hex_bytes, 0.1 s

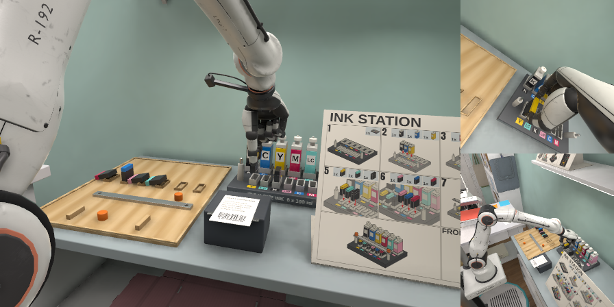R 77 237 799, 1 100 -1, 28 1 96, 24, tips 21 34 177, 22 94 178, 9 64 89, -14 61 80, -31 59 72. Base. Camera 347, 1 28 96, 100 -2 0

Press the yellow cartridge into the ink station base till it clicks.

7F97FE8277F98057FCEF6800800800800800800800800800800800800800800800800800800
